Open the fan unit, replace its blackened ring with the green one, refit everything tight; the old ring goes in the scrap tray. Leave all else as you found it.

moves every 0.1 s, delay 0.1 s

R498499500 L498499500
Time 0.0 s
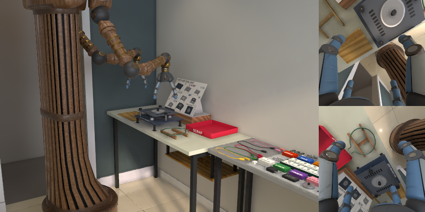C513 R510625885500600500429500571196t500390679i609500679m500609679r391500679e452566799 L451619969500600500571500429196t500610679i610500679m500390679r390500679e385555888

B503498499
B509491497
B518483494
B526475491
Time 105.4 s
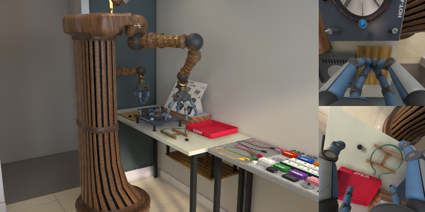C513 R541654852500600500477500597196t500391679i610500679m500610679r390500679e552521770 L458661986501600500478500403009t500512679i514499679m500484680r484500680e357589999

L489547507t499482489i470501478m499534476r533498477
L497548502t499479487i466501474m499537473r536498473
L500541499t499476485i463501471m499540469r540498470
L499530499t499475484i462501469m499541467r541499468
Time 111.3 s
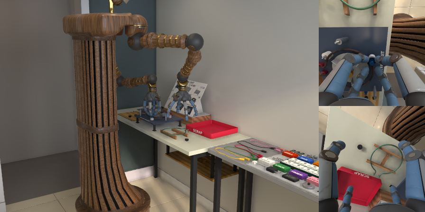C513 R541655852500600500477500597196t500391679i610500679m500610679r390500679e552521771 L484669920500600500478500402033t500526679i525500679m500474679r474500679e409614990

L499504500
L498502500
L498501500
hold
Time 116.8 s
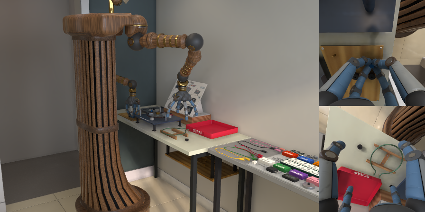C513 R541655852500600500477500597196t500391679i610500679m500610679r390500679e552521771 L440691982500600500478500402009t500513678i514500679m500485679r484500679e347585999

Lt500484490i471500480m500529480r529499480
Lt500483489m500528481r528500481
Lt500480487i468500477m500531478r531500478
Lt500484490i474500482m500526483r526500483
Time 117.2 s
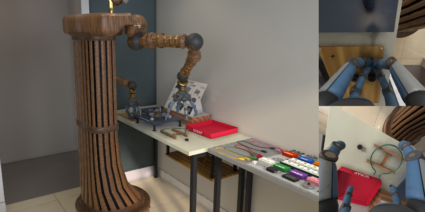C513 R541655852500600500477500597196t500391679i610500679m500610679r390500679e552521771 L440692982500600500478500402009t500513678i514500679m500485679r484500679e347585999

Lt500494497i491500495m500509495r509500495
Lt500501500i501500500m500499500r499500500
Lt500501500i502500500r498500500
Lt500502499i502500500m500498500r498500500
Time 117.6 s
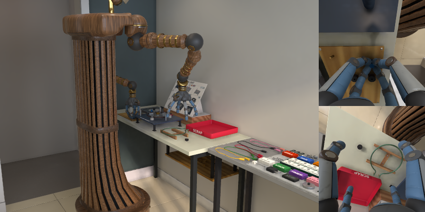C513 R541655852500600500477500597196t500391679i610500679m500610679r390500679e552521771 L440692982500600500478500402012t500515678i515500679m500484679r483500679e347585999

Li502500500m500498500r497500500
Lt500506500i507500500m500494500r495500500
Lt500509501i509500500m500491500r492500500
Lm500493500r494500500
hold
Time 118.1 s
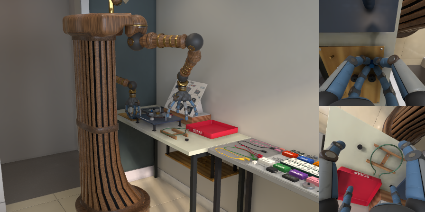C513 R541654852500600500477500597196t500391679i610500679m500610679r390500679e552521771 L440692982500600500478500402023t500521678i521500679m500478679r478500679e347586999

hold
hold
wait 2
L499488499e501493505
L499476499e499488508
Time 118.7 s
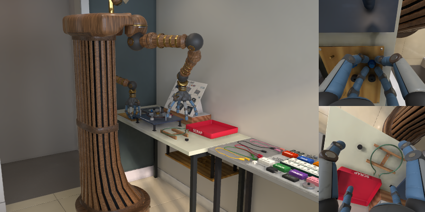C513 R541654852500600500477500597196t500391679i610500679m500610679r390500679e552521771 L440692982500600500478500402032t500525679i525500679m500474679r474500679e347585999

L499465500
L500457500
L502452499
L506453497e506486512
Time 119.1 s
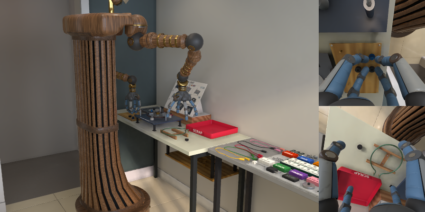C513 R541655852500600500477500597196t500391679i610500679m500610679r390500679e552521771 L440677982500600500478500402032t500526679i525500679m500474679r474500679e346579999

L518460492e522495513
L531470487e538507511
L541483483e549517507
L545494480e555521503
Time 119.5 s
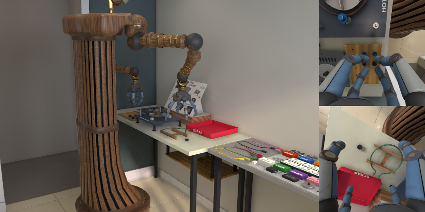C513 R541654852500600500477500597196t500391679i610500679m500610679r390500679e552521771 L448660979500600500478500402032t500526679i525500679m500474679r474500679e354577999

L546499479e555521499
L545500480e554518496
L544502480e552516494
L541504482e547514492
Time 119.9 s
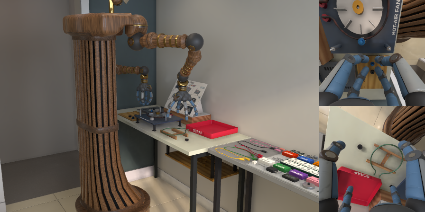C513 R541655852500600500477500597196t500391679i610500679m500610679r390500679e552521771 L468658970499600500478500402032t500526679i525500679m500474679r474500679e378586999

L529511488e531511492
L514516494
L504511498
hold
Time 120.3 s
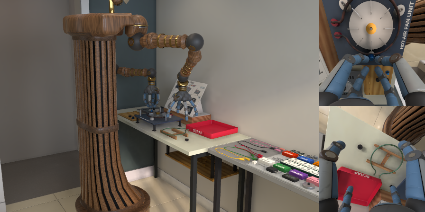C513 R541655852500600500477500597196t500391679i610500679m500610679r390500679e552521771 L482662964499600500478500402032t500526679i525500679m500474679r474500679e393591999

hold
hold
hold
hold
hold
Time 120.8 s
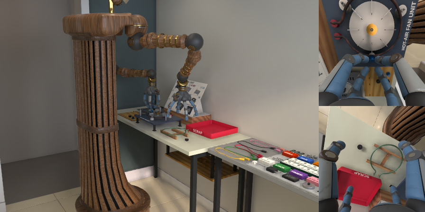C513 R541655852500600500477500597196t500391679i610500679m500610679r390500679e552521771 L482664963500600500478500402032t500526679i525500679m500474679r474500679e393591999

hold
hold
L498507500
L499514500
L499514500
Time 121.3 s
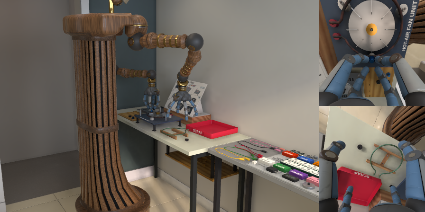C513 R541655852500600500477500597196t500391679i610500679m500610679r390500679e552521771 L482666963500600500478500402032t500526679i525500679m500474679r474500679e393592999

L499511500
L498508500
L498504500
L499502500
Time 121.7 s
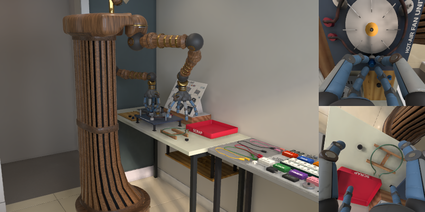C513 R541655852500600500477500597196t500391679i610500679m500610679r390500679e552521771 L482671963500600500478500402032t500526679i525500679m500474679r474500679e392594999

L499502501
hold
hold
Lt500497500i497500500m500503500r503500500
Lt500495500i494500500m500505500r505500500
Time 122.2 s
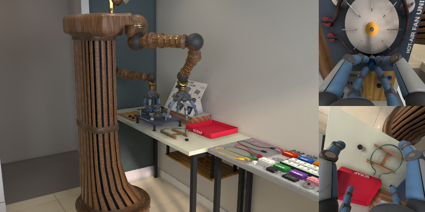C513 R541655852500600500477500597196t500391679i610500679m500610679r390500679e552521771 L482672963500600500478500402032t500525679i525500679m500474679r474500679e392594999

Lt500495500m500506500
Lt500495500i494500500m500506500r505500500
Lt500495500i494500500m500506500r505500500
Lt500495500i494500500m500506500r505500500
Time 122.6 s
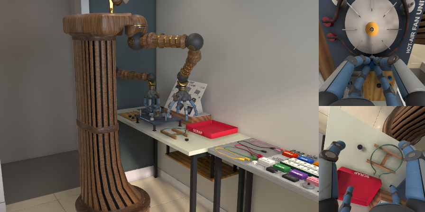C513 R541655852500600500477500597196t500391679i610500679m500610679r390500679e552521771 L482672963500600500478500402021t500520679i520500679m500480679r479500679e392594999

Lt500495500i493500499m500506499r506500500
Lt500500499i493500499m500507499r506500500
L498500500t500500499i492500498m500502499r501500499
Lt500493496i489500494m500510494r510500494
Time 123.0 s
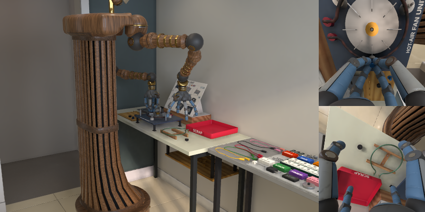C513 R541655852500600500477500597196t500391679i610500679m500610679r390500679e552521771 L482671963500600500478500402013t500517679i516500681m500484680r483500681e392594999

Lt500482491i475500483m500524484r524500484
Lt500474484i463500471m500537473r537500473
Lt500473482i461500469m500539470r540500470
Lm500539469r540500469
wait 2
L498498500499500500500
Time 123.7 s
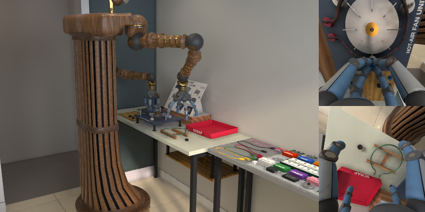C513 R541655852500600500477500597196t500391679i610500679m500610679r390500679e552521771 L482671963500600501478501402009t500514678i514500680m500485679r484500679e392594999

L498496500
L498494500
L498493500
L498494500e503496503
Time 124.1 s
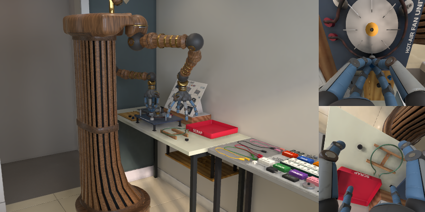C513 R541654852500600500477500597196t500391679i610500679m500610679r390500679e552521771 L482670963500600500478500402009t500514678i514500680m500485679r484500679e392594999

L499494500
L499491500
L499489500
L499492501
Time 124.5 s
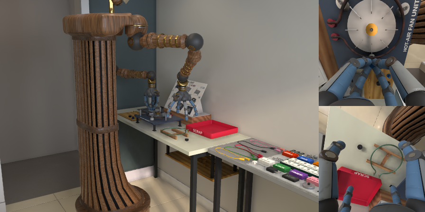C513 R541655852500600500477500597196t500391679i610500679m500610679r390500679e552521771 L482667963500600500478500402009t500514678i514499680m500485679r484500679e392593999

hold
hold
Lt500475483m500540468
R498499502 L498498501t500478485i463501472m500537472r537500472
R493500511 L496487506t500482489i469501478m500532478r532500478
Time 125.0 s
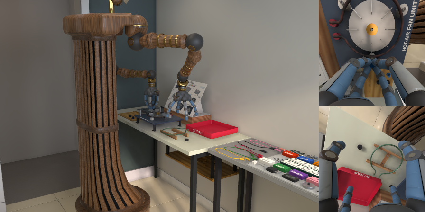C513 R541655852500600500477500597196t500391679i610500679m500610679r390500679e552521771 L482666963500600500478500402009t500514678i514500680m500485679r484500679e393592999

R487500522 L493477514t500485491i473501481m500528481r528500481
R481500533 L488482529t500487492i476501484m500525484r525500484e482483513
R476500542 L484492542t500488494i478501486m500523486r523500486e473480514
R474500546 L481497548t499489494i480501487m500521487r521499487e468482511
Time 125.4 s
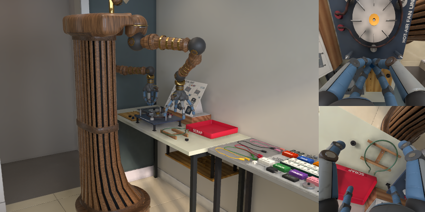C513 R536655861500600500477500597196t500391679i610500679m500610679r390500679e556527777 L480659970500600500478500402010t500514678i514500680m500485679r484500679e388588999

R474501546 L480499548t499490495i481501488m500520488r520499488e468484508
R474501546 L480500547i482500489m500519489e471484507
R474500545 L481500546r519500489e473484506
R475500545 L482499546t499490495i483500489m499518489e475484505
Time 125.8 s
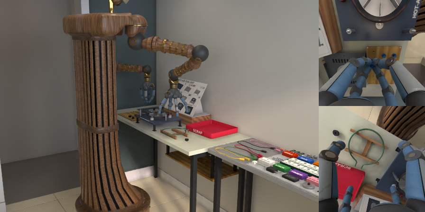C513 R524655885500600499477501597196t500391679i610500679m500610679r390500679e564540797 L471658995500600499478500403010t500515679i514500680m500485679r484500679e373580999

R476501545 L482499546t499491495r518500490e478486503
R475501546 L484499540e482488502
R474501546 L487500531t499491495i483501490m500517490e488491502
R475501545 L493500517501500500500t499491495i484501490
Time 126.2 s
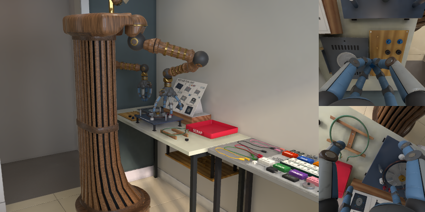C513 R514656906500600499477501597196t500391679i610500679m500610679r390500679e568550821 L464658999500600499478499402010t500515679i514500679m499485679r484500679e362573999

R476501544e494517552 L498499504t499491495
R476500544e492514552 Lt499491495
R475501544e489514550
R475505544e486515548
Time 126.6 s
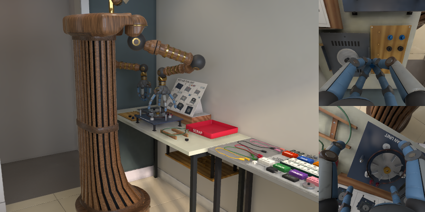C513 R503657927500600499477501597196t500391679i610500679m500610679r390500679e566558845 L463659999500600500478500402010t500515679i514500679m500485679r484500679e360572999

R478509541e485513544
R485516526e487514527
R494520510e492512510
R499514500
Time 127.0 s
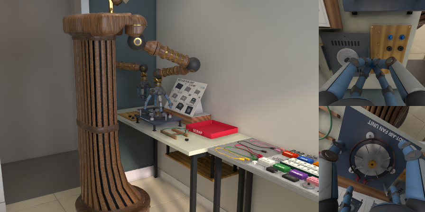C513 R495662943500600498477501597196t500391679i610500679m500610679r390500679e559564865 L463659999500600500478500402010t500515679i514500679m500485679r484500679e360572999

hold
R501500498
hold
hold
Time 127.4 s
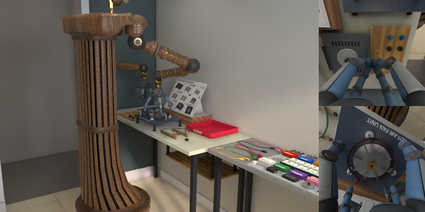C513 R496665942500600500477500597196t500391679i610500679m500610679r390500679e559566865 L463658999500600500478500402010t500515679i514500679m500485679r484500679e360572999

hold
L500499498
hold
hold
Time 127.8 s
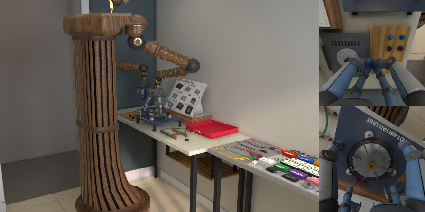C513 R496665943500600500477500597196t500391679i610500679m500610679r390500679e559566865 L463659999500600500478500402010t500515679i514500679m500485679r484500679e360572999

L500499498
R500499498 Lt499491495i484500491r518500489
hold
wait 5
R500512498
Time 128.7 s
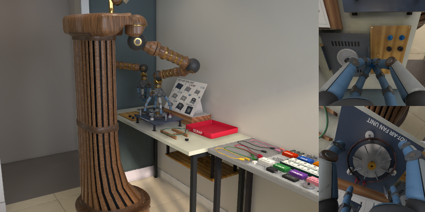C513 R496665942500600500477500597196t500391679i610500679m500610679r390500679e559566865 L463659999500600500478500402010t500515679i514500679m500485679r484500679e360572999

R499523497
R499521497501501500500
R500515498
R500511498
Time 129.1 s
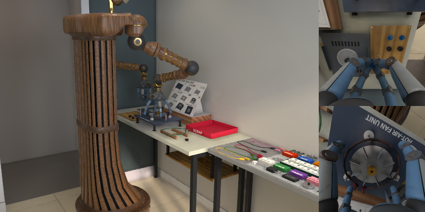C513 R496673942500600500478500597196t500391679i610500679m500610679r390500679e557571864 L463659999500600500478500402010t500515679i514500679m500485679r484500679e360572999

R499508499
R499504499
hold
hold
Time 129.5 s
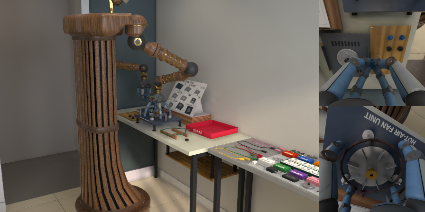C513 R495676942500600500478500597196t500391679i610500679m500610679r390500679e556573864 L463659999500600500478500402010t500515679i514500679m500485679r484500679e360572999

Rt500506500i494500500m500494500r506500500
Rt500512500i489500500m500489500r512500500
Rt500512500i489500500m500489500r512500500
Rt500509500m500489500r511500500
Rt500502503i493500503m500492503r508500503
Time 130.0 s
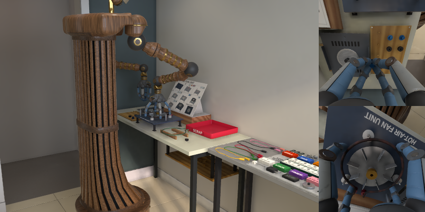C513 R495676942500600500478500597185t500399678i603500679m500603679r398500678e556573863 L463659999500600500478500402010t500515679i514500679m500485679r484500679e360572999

Rt500508504i482500505m500482505r517500505 Lt499491495i485500491
Rt500515504i473500505m499473505r526500505
Rm500475504
Rt500515503 Lt499491495
Ri475501504 Lt499491495
Lt499491495i485500492
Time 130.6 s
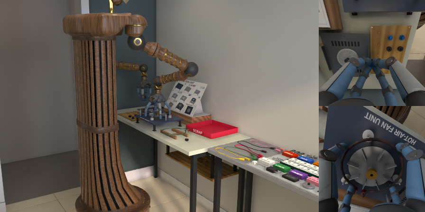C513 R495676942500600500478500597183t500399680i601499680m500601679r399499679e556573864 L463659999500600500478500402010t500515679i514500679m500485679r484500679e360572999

hold
Lt499491495
R500496499 Lt499491495
R500490499e503492502 Lt499491495
R500485498 Lt499491495
R500483498 Lt499491495
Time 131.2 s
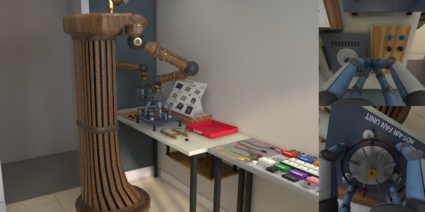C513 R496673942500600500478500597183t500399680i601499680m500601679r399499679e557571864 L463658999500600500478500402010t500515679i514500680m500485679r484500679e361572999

R500479498 Lt499491495
R501472498500501500500 Lt499491495
R506468489500503500500 Lt499491495
R515469476500503499500e515481476 Lt499491495
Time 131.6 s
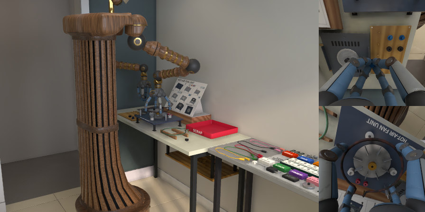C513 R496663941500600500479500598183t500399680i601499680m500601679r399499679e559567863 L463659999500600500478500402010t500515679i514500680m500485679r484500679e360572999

R524476464500503499500e517479463 Lt499491495
R529488457500503500500m499475504r526501504e515483452 Lt499491495
R531496455500504500500e512485447 L500498498t499491495r519501488
R531498455499504500500 Lt499491495
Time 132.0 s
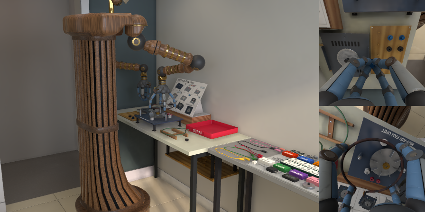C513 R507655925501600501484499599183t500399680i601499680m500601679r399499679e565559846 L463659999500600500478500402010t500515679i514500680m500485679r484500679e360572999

R530499456499504500500 Lt499491495
R531500456500504499500 Lt499491496
R531500456500504499500e500480447 Lt499491496
R530499455499504499500 Lt499491495
